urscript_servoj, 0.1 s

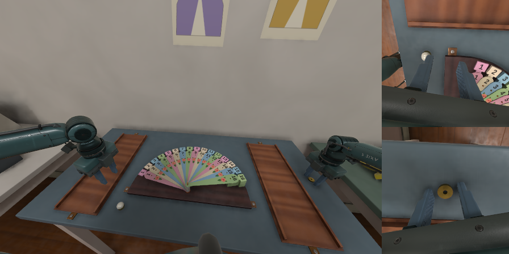R joints 79 52 -102 49 -81 70 -110, 531 -503 13, 0 0 -100, -96 -27 0, 38. L joints 102 78 -109 120 89 -82 121, 370 343 125, 0 0 -100, 98 -20 0, 38. Torso joints 389. Base. Camera 117 10 535, 82 10 -56, 11 -99 0
servoj([1.3824, 0.9153, -1.7873, 0.8603, -1.4163, 1.2189, -1.9133]) # right
rq_move(168) # right
servoj([1.7770, 1.3529, -1.9042, 2.0902, 1.5450, -1.4314, 2.1040]) # left
rq_move(168) # left
set_torso([0.389])
set_base([0.000, 0.000, 0.0000])

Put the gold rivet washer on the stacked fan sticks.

rq_move(255) # right
